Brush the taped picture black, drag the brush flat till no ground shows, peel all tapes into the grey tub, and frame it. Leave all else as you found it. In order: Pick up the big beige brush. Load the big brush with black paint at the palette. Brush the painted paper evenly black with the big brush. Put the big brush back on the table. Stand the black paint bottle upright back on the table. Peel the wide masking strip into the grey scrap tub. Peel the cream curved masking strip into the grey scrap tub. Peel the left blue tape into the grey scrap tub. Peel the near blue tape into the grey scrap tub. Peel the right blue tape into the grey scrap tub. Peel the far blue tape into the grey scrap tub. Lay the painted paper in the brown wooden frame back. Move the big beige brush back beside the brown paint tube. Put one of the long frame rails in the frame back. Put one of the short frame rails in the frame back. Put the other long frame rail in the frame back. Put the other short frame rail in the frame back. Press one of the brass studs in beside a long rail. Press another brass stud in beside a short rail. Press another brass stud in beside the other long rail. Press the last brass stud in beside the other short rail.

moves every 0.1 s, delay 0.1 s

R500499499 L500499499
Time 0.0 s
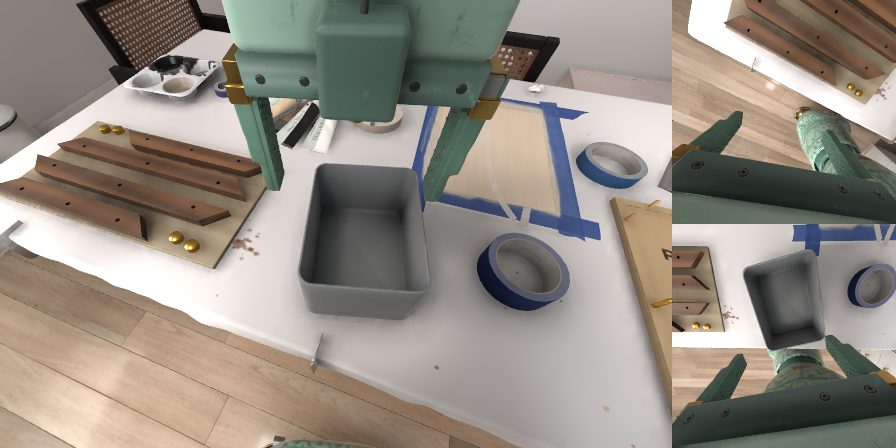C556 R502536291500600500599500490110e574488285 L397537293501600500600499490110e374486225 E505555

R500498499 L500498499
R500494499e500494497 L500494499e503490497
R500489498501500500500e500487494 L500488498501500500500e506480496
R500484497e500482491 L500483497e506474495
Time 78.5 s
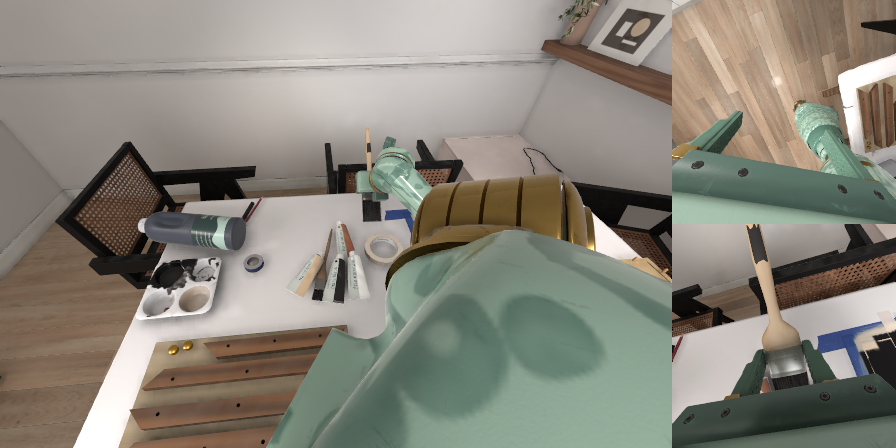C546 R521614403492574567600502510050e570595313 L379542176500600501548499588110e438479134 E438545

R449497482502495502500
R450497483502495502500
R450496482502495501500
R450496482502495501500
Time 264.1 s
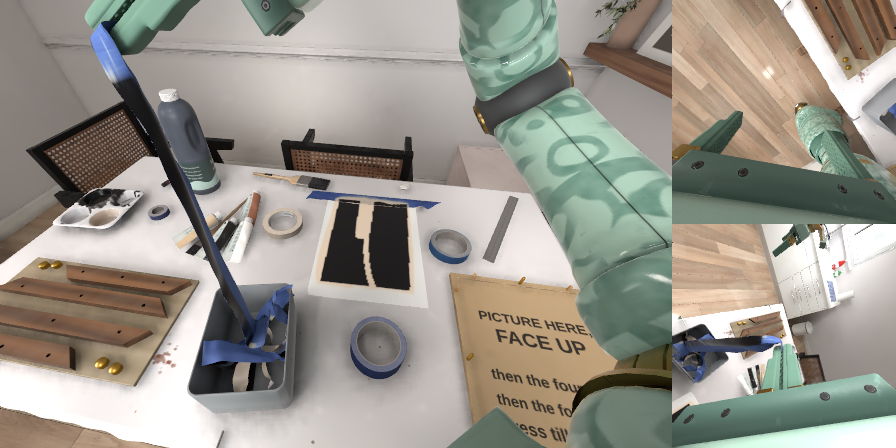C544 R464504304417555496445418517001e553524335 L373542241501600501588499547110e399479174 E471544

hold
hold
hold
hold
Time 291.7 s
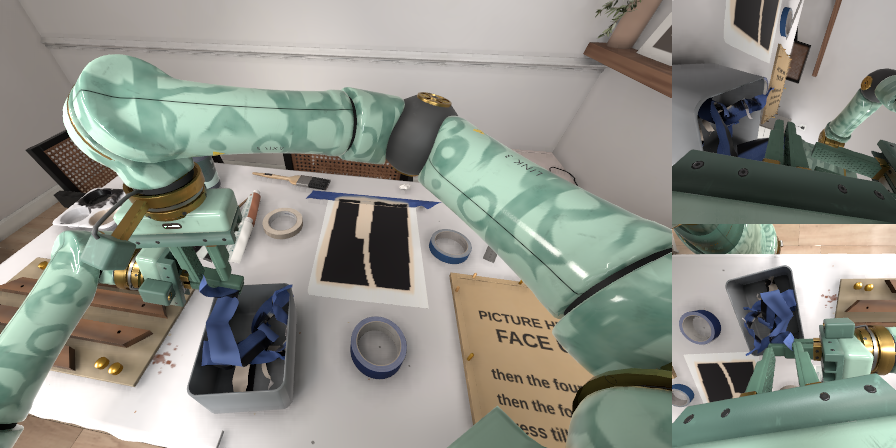C544 R457574309500600500400500495026e525533330 L462583312597522493522403499003e405584244 E471544

hold
hold
L500500500
hold
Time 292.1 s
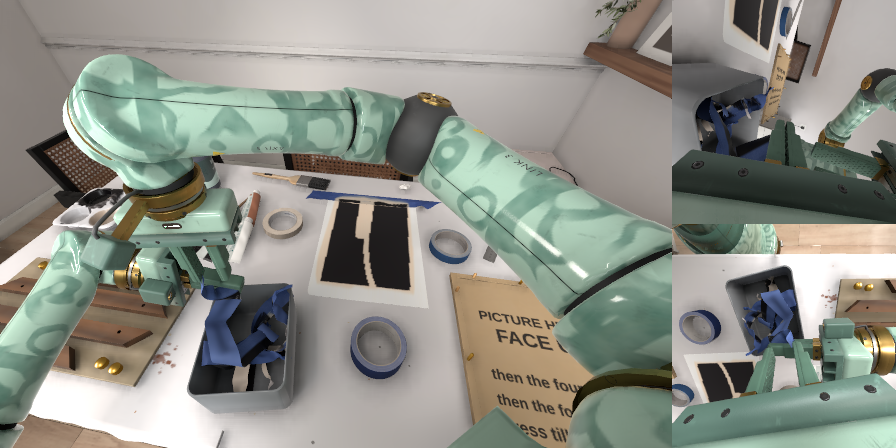C544 R457574309500600500400500495026e525533330 L463583312597522493522402499002e405584244 E471544

hold
hold
hold
L500499499
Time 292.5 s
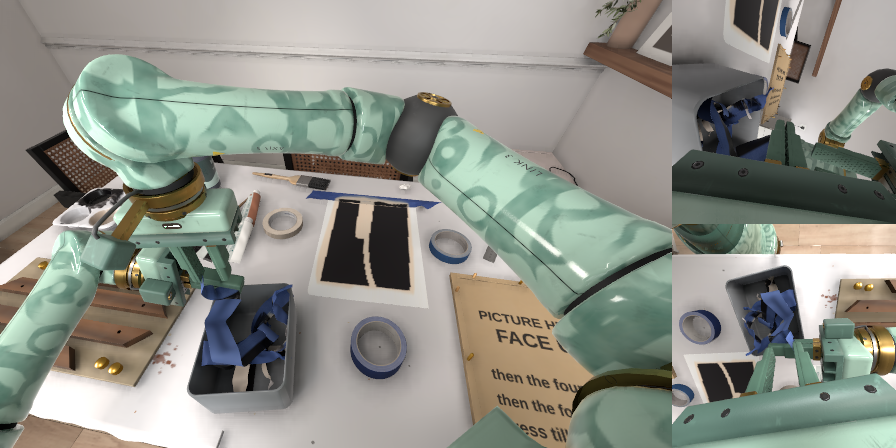C544 R457574309500600500400500495026e525533330 L463583312597522493522402499002e405584244 E471544

hold
hold
R501488499
R502476499
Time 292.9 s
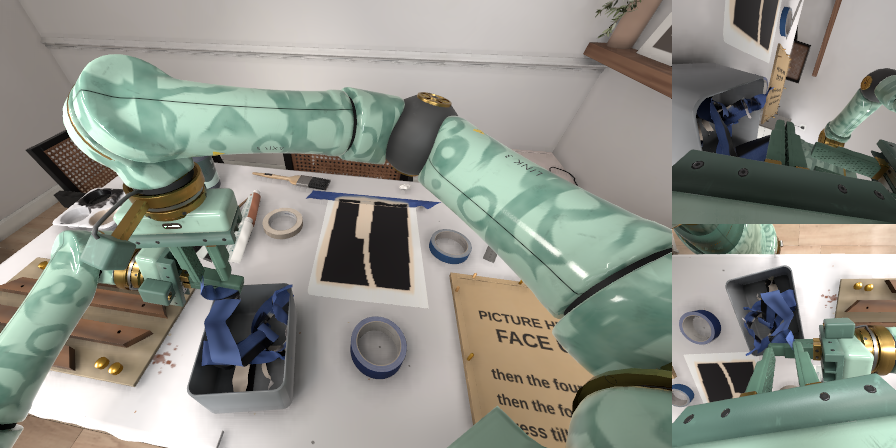C544 R457574309500600500400500495026e525533330 L462583312597522493522402499002e405584244 E471544

R503472499 L501499499
R506472500
R512469503
R516468504
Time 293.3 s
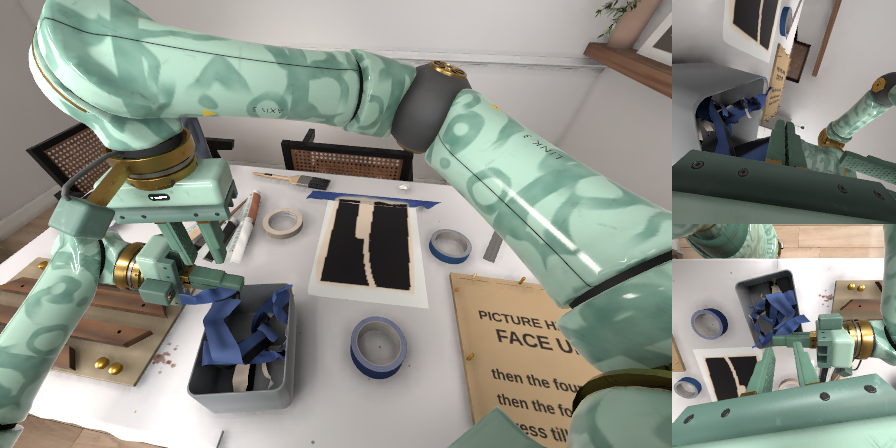C544 R458563309500600500400500495026e526523330 L463583312597522493522402499002e405584244 E471544

R511479502
R504493500
hold
hold
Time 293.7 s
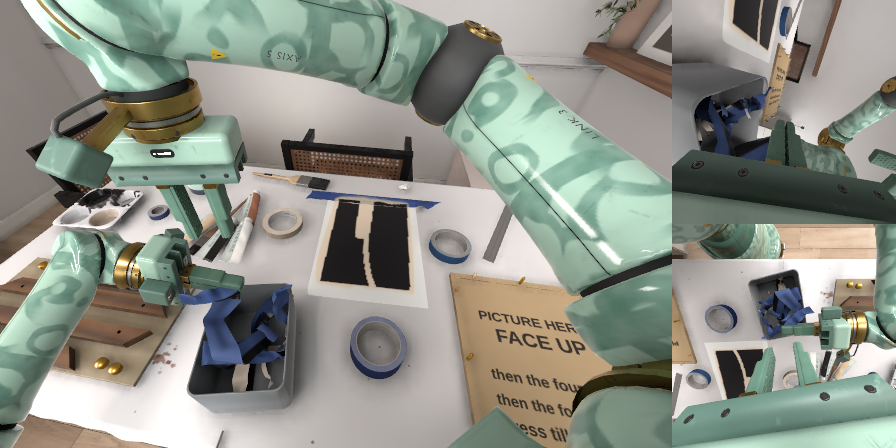C544 R463554310500600500400500495026e530516330 L463583312597522493522402499002e405584244 E471544

R511519513498511505516
R522538525496522509533
R530544531494526509500e552549515
R531541531493526508516
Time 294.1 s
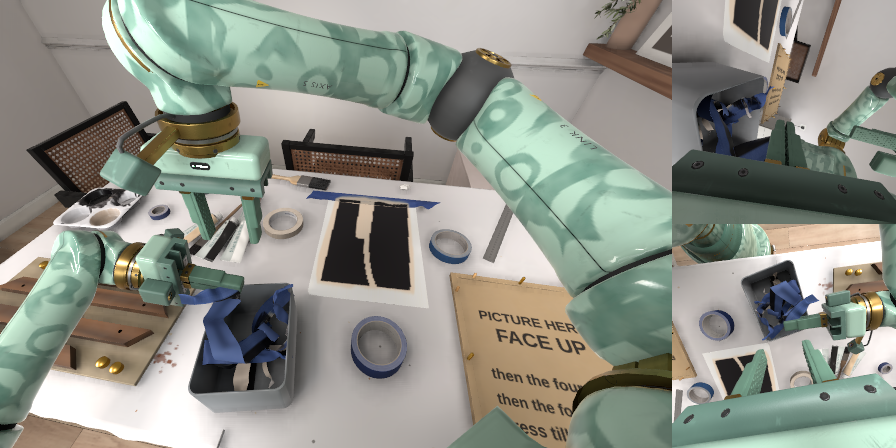C544 R467563316493600497401493512060e540525334 L463583312597522493522403499002e405584244 E471544

R533538530493526506500
R536536531493526504516
R539534532493527502500
R541531532493527500500 L500500500500499501500
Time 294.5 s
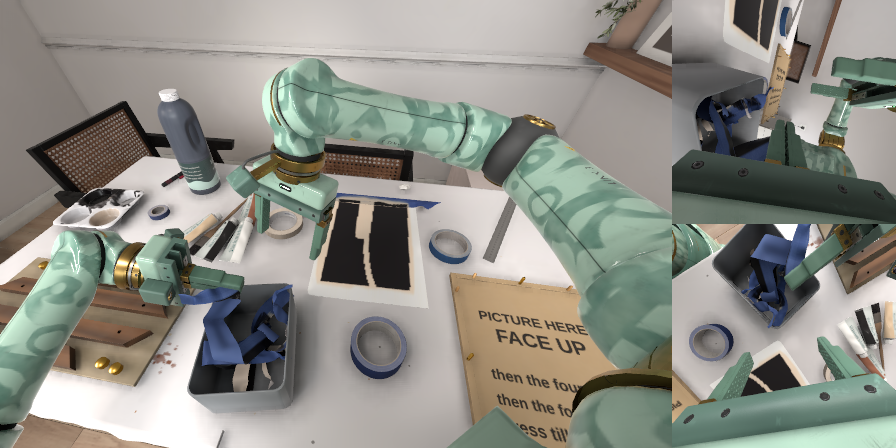C544 R484583331480598492418488555092e569545334 L463583312597522493522403499002e405584244 E471544

R543527531493527499500 L499501501500495506500
R545524531493527498500 L498503502499491511500
R547521530493527496500 L498504503498489513500
R549519529494527495500 L498504503498489514500
